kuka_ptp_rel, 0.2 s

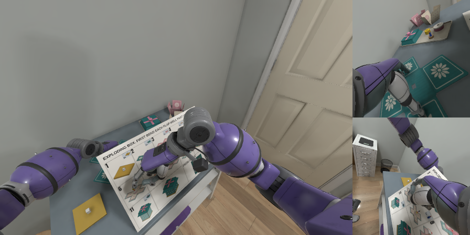R joints 54 33 -32 131 67 -91 -3, 358 -42 194, -8 4 -100, 34 94 1, 0, tips 33 78 95, 29 110 121, 5 40 64, -10 38 59. L joints 81 25 -73 55 64 -38 1, 650 129 12, 0 0 -100, -89 47 -1, 72, tips 16 12 123, 16 -106 123, 6 -43 74, -10 -40 66. Torso joints 455. Base. Camera 158 -30 576, 76 -27 -60, -34 -94 0

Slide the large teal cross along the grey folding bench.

R: PTP_REL {A1 -0.08, A2 0.12, A3 0.14, A4 -0.08, A5 0.14, A6 0.09, A7 -0.17}
L: PTP_REL {A1 -0.81, A2 3.84, A3 0.86, A4 1.66, A5 4.40, A6 0.12, A7 -5.75}
L: GRIP(71.2)
